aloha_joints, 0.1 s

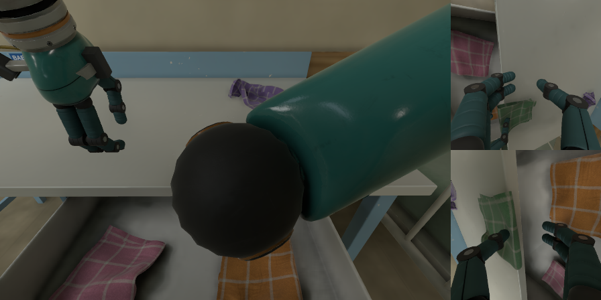R joints 81 26 -100 109 -153 84 117, 432 -10 796, 64 -2 -77, -77 0 -64, 54, tips 0 -36 146, 12 35 147, -12 35 147. L joints 98 61 -102 116 -115 58 86, 485 176 902, 39 0 -92, 92 0 39, 35, tips 0 27 146, 12 -25 147, -12 -25 146. Torso joints 484. Base. Head 0 34. Camera 197 0 1058, 83 0 -56, 0 -100 0
[1.716, 1.070, -1.785, 2.023, -2.011, 1.017, 1.494, 0.28, 0.000, 0.027, 0.146, 0.012, -0.025, 0.147, -0.012, -0.025, 0.146, 1.408, 0.446, -1.752, 1.909, -2.665, 1.468, 2.041, 0.43, 0.000, -0.036, 0.146, 0.012, 0.035, 0.147, -0.012, 0.035, 0.147, 0.484, 0.000, 0.000, 0.000, 0.000, 0.599]

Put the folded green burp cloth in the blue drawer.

[1.716, 1.069, -1.786, 2.023, -2.011, 1.017, 1.493, 0.28, 0.000, 0.026, 0.146, 0.012, -0.025, 0.147, -0.012, -0.025, 0.146, 1.410, 0.449, -1.748, 1.902, -2.661, 1.461, 2.035, 0.35, 0.000, -0.031, 0.146, 0.012, 0.030, 0.147, -0.012, 0.030, 0.147, 0.484, 0.000, 0.000, 0.000, 0.000, 0.599]
